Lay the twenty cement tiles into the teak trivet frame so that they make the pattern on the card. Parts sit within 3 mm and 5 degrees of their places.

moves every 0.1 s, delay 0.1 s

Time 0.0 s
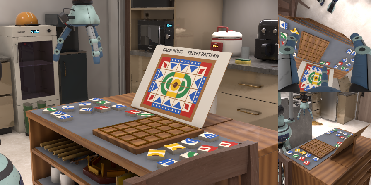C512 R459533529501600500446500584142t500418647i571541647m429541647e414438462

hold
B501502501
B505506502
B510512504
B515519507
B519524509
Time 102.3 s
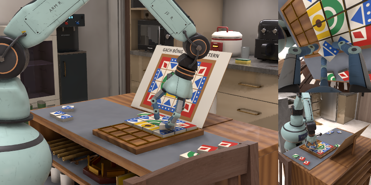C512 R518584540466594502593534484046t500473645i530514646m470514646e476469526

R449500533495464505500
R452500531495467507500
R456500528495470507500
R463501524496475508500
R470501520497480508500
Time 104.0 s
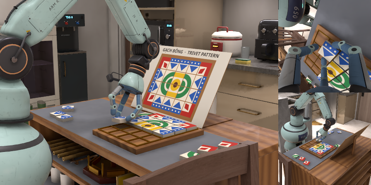C512 R483587561466585461570551550046t500473645i530514646m470514646e461466551

R501506504
hold
hold
hold
hold
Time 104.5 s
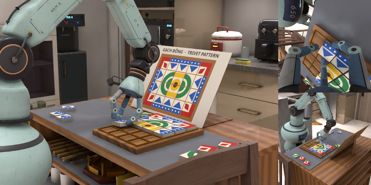C512 R484590561466585460570551549046t500473645i529514646m470514646e463469553

hold
Rt500498500i493500498m507500498
Rt500492501i500503500m501503500
Rt500485502i507507501m494507501
Rt500485502i509508501m493508501
Rt500490501i509508501m492508500
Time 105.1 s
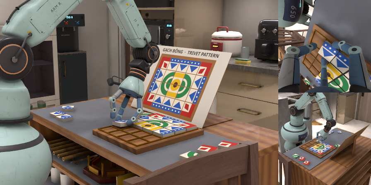C512 R484590561466585460570551549053t500466646i531516646m468516646e463469553

Ri505504500m496504500
Ri501501500m498501500
hold
R500496500
R500491500
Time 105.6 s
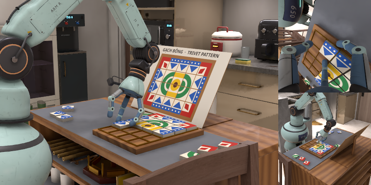C512 R484590562466585460570551549072t500456647i538522647m462522647e463469553

R502487505500503498500
R506485513499507495500
R511488524499515489500
R514494534499524484500
R517497541500530481500
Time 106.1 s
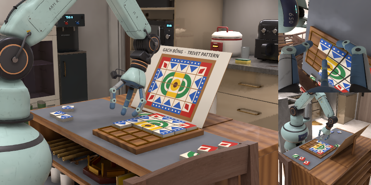C512 R488583572471590467586539531072t500456647i538522647m462522647e459466553

R519499544502534480500
R520499546503536480500
R521500547504537482500
R520503545506536484500
R518506540507533486500
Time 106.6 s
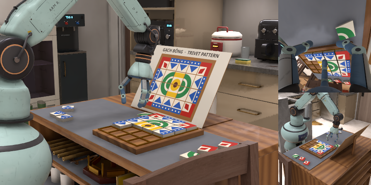C512 R498583594486598484597510476072t500456647i538522647m462522647e458467557

R514511532507529488500
R509518522506525491500
R505519513505519494500
R502516505504513496500
R501510501503507497500
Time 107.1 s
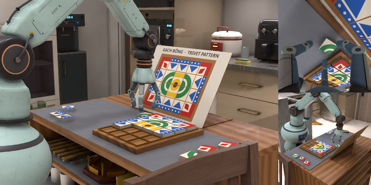C512 R503590608498600498576500435072t500456647i538522647m462522647e459471561

hold
hold
R500500500
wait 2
R500509500500501500500t500507500i494496500m506496500
R500517500t500512500i489494500m511494500
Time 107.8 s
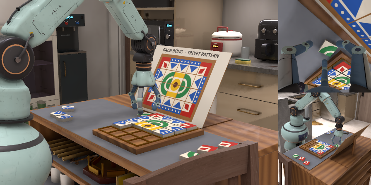C512 R503592608500600500574500432072t500456647i538522647m462522647e459472561

R500514500500501500500t500512500i489494500m511494500
Rt500508500i493496500
Rt500503499i496498498m505497498
R499499500t500504498i492496497m509495497
R499494500
